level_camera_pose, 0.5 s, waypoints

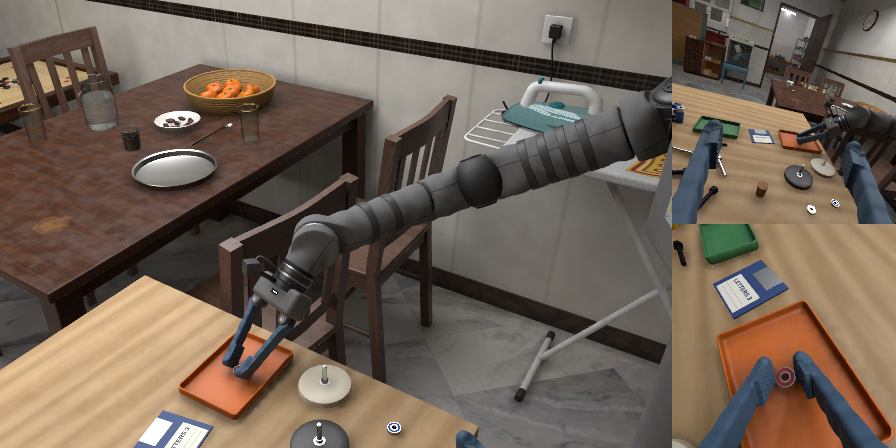R -173 758 782, -54 67 -51, -68 0 73, 21. L 83 528 367, -74 7 67, 66 -13 74, 124. Camera 1583, 0 52 85, 100 1 0
R457690445446567449432500573021 L521632342426507567566487574124

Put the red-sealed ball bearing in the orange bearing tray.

R457690445446567449432500573036
